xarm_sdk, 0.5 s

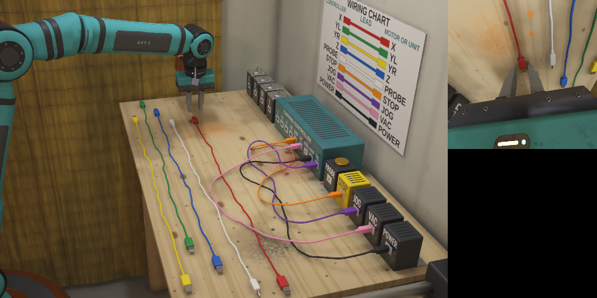R 688 393 900, -1 15 -99, -99 -11 0, 24. Camera 517 -1138 1587, 15 87 -48, 99 -17 0
arm.set_servo_cartesian([688.0, 392.6, 899.9, -179.8, 8.6, -83.9])
arm.set_gripper_position(183)

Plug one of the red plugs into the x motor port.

arm.set_servo_cartesian([688.9, 399.6, 861.4, -179.9, 8.5, -83.4])
